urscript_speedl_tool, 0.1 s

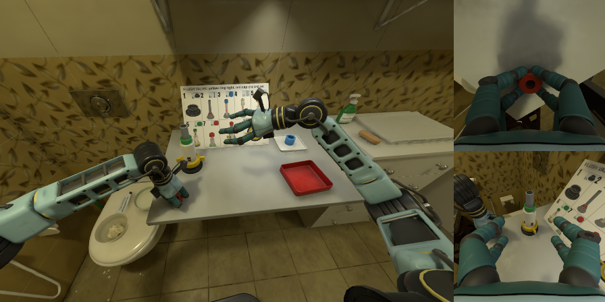R 13 262 405, -86 40 31, 34 0 94, 74, tips 19 -46 131, 19 45 131, -19 46 131, -19 -46 131. L -179 487 293, 6 99 9, 84 0 -55, 4, tips 20 10 128, 19 -10 128, -19 -14 130, -19 16 130. Base. Head -11 41. Camera 1323, 0 66 75, 100 0 0

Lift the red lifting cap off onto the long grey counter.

speedl(in_tool([-0.003, -0.002, 0.007, 0.00, 0.00, 0.00]), a=5) # right
rq_move(85) # right
set_thumb([0.000, 0.000, 0.000]) # right
set_index([0.000, 0.000, 0.000]) # right
set_middle([0.000, 0.000, 0.000]) # right
set_ring([0.000, 0.000, 0.000]) # right
speedl(in_tool([0.000, 0.000, 0.000, 0.00, 0.00, 0.00]), a=5) # left
rq_move(255) # left
set_thumb([0.010, -0.015, -0.005]) # left
set_index([0.000, 0.020, -0.020]) # left
set_middle([0.000, 0.025, -0.024]) # left
set_ring([0.000, -0.025, -0.021]) # left
set_base([0.000, 0.000, 0.00])
set_head([0.00, 0.00])
